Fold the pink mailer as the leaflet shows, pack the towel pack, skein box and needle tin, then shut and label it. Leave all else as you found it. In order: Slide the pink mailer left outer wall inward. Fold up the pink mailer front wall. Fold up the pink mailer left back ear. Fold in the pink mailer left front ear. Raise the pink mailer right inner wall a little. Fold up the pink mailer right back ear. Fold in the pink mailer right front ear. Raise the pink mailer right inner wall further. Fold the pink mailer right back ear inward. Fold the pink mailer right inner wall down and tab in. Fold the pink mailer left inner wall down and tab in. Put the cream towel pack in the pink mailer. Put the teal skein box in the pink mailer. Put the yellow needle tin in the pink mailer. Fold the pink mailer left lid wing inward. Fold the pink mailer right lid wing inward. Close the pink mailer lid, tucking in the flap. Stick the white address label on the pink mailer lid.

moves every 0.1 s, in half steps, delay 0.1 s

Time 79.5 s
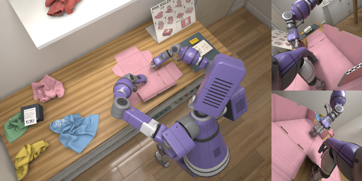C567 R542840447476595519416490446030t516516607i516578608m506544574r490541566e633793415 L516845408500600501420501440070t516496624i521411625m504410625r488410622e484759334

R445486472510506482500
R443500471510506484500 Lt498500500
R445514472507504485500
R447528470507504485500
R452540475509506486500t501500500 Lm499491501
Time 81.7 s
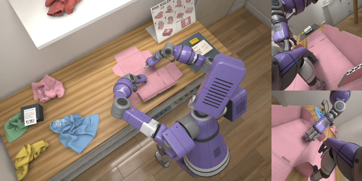C567 R536827443485596525414499448030t516515607i516578608m506544574r490541566e630787418 L516845408500600501420501440071t515496624i521411625m504410625r487410622e484759334

R568462470475516511500
R575464465473520513500e599492487 Lm499493501
R559472472477516509500
R530486486 Lt497500499
hold
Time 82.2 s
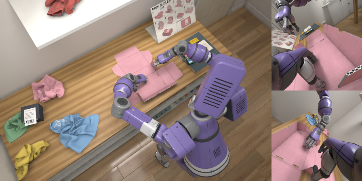C567 R551818435478597511409484461030t516515607i516578608m506544574r490541566e649785415 L516845408500600501420501440070t515496625i521411625m504411626r487410622e484759334

R497504503498500500500
R497504503
Rt501500501i500501502
Rt502496508i499507510 Lt497499500
Rt503487515i498517516
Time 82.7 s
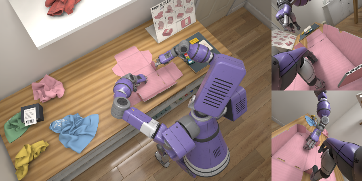C567 R551817435478597509409483462032t517515609i516581611m506544574r490541566e650785415 L516845408500600501420501440071t515496624i521411625m504410625r487410622e484759334

Rt498478514i499521513
Rt498478508i501515506
hold
Rt500495500i501505500
Rt500498499
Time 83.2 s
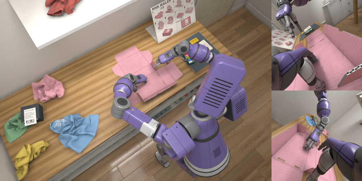C567 R551817435478597509409483462069t516489623i515603624m506544574r490541566e650785415 L516845408500600501420501440071t515496624i521411625m504410625r487410622e484759334

hold
Lm500493502
hold
Lt496498500
hold
hold
hold
hold
hold
Lm499494502
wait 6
Lt496497500
hold
hold
hold
Lm499494501
hold
hold
hold
Lt496497500
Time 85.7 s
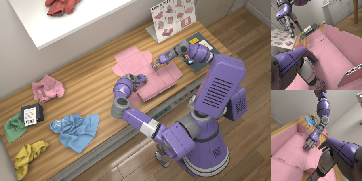C567 R551817435478597509409483462072t516488623i515606624m506544574r490541566e650785415 L516845408500600501420501440070t515496624i521411625m504410625r487410622e484759334

hold
Lm500495502
R508504491497506503500t500503501i500497501
R532510464494522509500
R556516438489536514500t499506502i499494502
R567518425486540517500
R563518426488538518500t500507501i500493501
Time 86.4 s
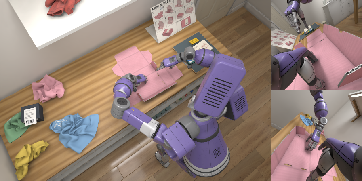C567 R561820424472595509405473483064t515493624i515601625m506544574r490541566e668783407 L516845408500600501420501440070t515496624i521411625m504410625r487410622e484759334

R558518431488536518500t500508502i500493502
R553516436486534515500t500500499i500502500
R544514446489528514500t500502499i500498499
R534510458492522510500t500500499i500501499 Lm499495502
R528510465492518509500t500504500i500499499
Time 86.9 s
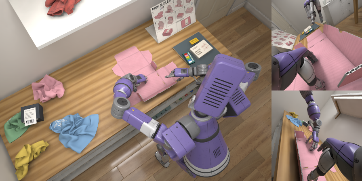C567 R574823408462592510409461512056t515499624i515595626m506544574r490541566e686771396 L516845408500600501420501440070t515496624i521411625m504410625r487410622e484759334

R528510467492518507500i500498499e524466483
R522508472495514505500t500505500i500496500 Lt495496500
Ri500495500
R502502500498502502500t500504500i500495500 Lm500496502
R499502506t500514500i501484500m500500498r500500498
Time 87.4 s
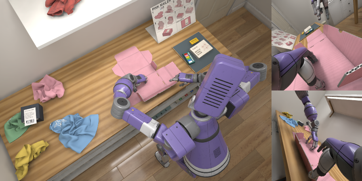C567 R578824402459590510412457522048t515504624i515590625m506544574r490541566e690766394 L516845408500600501420501440070t515496624i521411625m504410625r487410622e484759334

Rt500503500i500497500m500500501r500499500
Rt500498500i500503500m500500501
Rt500493500m500500501r500500501
Lt496496500
hold
hold
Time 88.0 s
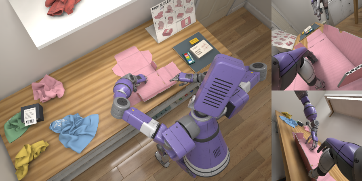C567 R578824402459590510412457522047t515504625i515589625m506544574r490540566e690766394 L516845408500600501420501440070t515496624i521411625m504410625r487410622e484759334

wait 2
Lt496495500
Re504512493
Re507522485 Lm500496501
Re508528481
Re509530479
Re509536475
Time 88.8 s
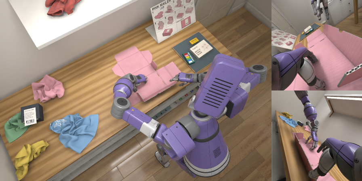C567 R578824402459590510412457522047t515504625i515589625m506544574r490540566e691771390 L516845408500600501420501440070t515496624i521411625m504410625r487410622e484759334

Re506540473 Lm499497502
Re506542471
Re502544470
Re501550465
Re499556459
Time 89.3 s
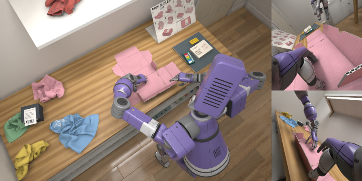C567 R578824402459591510412457522047t515504625i515589625m506544574r490540566e692782383 L516845408500600501420501440070t515496624i521411625m504410625r487410622e484759334

Re495562456
R499502504e490566453 Lm500497502
R493522515e481562465
R481552531
R472576543
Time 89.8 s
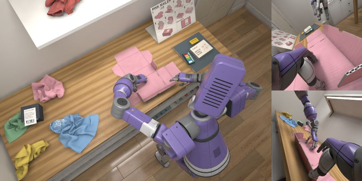C567 R577826404458590510412457522047t515504625i515589625m506544574r490540566e688797374 L516845408500600501420501440070t515496624i521411625m504410625r487410622e484759334

R472582545
R477560540500498500500
R481522531500496500500
R480494526500488500500
R476482526500476500500
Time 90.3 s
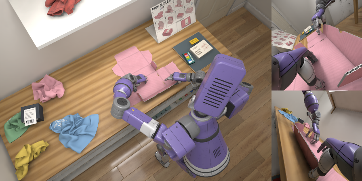C567 R571839413458590509412457520047t515504625i515589625m506544574r490540566e682800382 L516845408500600501420501440070t515496624i521411625m504410625r487410622e484759334

R469480528500470498500 Lt497495500
R464478525500466498500 Lm500498501
R454478515500458500500
R448480503500450502500t498501499
R445484490498446502500
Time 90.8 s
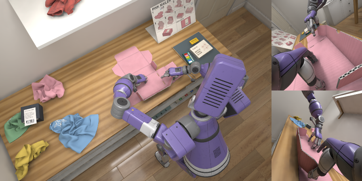C567 R562834417458591496410458491049t516503625i515589625m506544574r490540566e669799397 L516845408500600501420501440071t515496624i521411625m504410625r487410622e484759334

R445488478500446500500 Lt497494501
R446494468500454500500t499503500 Lm499498502
R449500462500464500500
R454508455500474498500t499504501
R465512452500480498500
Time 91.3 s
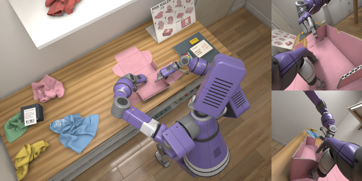C567 R549832409462590480420457457048t515503624i515589625m506544574r490540566e650805402 L516845408500600501420500440070t515496625i521411625m504410625r487410622e484759334

R477520444500486500500
R488524444
R495520458498498500500
R498510481t501501500 Lt498494500m500498502
R498504498
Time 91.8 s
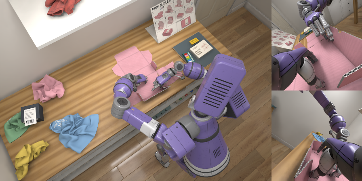C567 R545836396465591477424458450046t513505625i515589625m506544574r490540566e648808400 L516845408500600501420500440070t515496625i521411625m504410625r487410622e484759334

Rt502501500
R501494515500502500500t502500500
R505480534500506500500 Lt498494499
R508468549500508500500
R509466551500508500500t501499500
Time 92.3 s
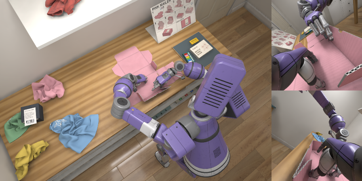C567 R546833400464591478423458452046t515506624i515589625m506544574r490540566e649806401 L516845408500600501420501440070t515496624i521411625m504410625r487410622e484759334

R522456548500512500500
R541440539498518500500t500499500
R550428523500520500500 Lt498495501m499499502
R545428500500514500500e563452503
R541450509501504494500
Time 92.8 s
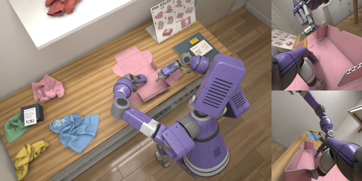C567 R555819408461591483417458463047t515505624i515589625m506544574r490540566e661797403 L516845408501600501420501440070t515496624i521411625m504411625r487410622e484759334

R540484541505494487500
R541512568508488481500
R539518576511486478500
R541518576511488476500
R541518576511488478500
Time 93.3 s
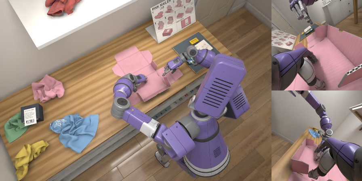C567 R565816419473595487415470456047t515505624i515589625m506544574r490540566e661792407 L516845408501600501420501440070t515496624i521411625m504411625r487410622e484759334

R544528571511490480500
R545540559507494485500 Lm499498501
R545548547506498489500
R548552545506500491500
R541564537500502498500
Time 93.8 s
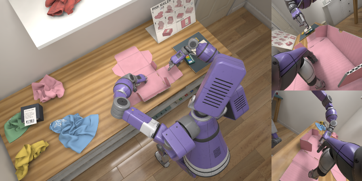C567 R579825436488599493415487448047t515505624i515589625m506544574r490540566e659789409 L516845408500600501420501440070t515496624i521411625m504411625r487410622e484759334

R533586530492502510500
R521578517491500514500
R509540508496500509500
hold
Lt499494500
